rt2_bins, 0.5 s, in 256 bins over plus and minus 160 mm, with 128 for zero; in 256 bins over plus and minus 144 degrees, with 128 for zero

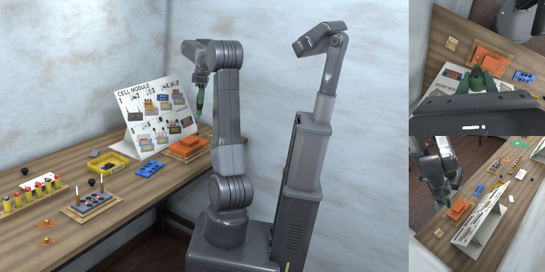R 259 -495 1044, 0 0 -100, -6 100 0, 31. Base. Camera 15 1059 1587, 12 -90 -41, -98 -17 8

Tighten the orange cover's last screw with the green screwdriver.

0 129 129 121 128 128 160 205 128 128 128
